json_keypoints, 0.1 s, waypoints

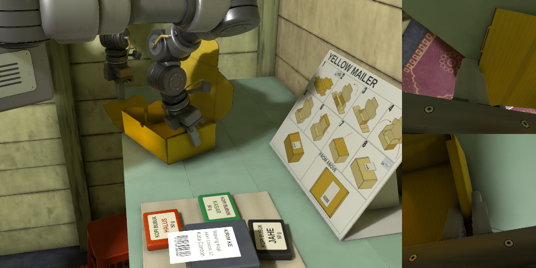R 509 -87 45, 39 1 -92, -2 -100 -2, 9. L 506 304 43, 0 0 -100, -2 -100 0, 0. Base. Camera -114 -911 571, 55 71 -44, 78 -62 -1
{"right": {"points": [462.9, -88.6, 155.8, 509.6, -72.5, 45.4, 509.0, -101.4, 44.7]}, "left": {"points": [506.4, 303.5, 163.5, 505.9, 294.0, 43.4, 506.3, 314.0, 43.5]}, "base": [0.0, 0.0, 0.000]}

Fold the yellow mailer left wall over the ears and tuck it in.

{"right": {"points": [461.9, -87.8, 151.8, 508.4, -77.1, 41.3, 508.1, -97.1, 41.0]}, "left": {"points": [510.6, 287.4, 184.4, 510.0, 277.1, 64.4, 510.5, 297.5, 64.4]}, "base": [0.0, 0.0, -0.001]}
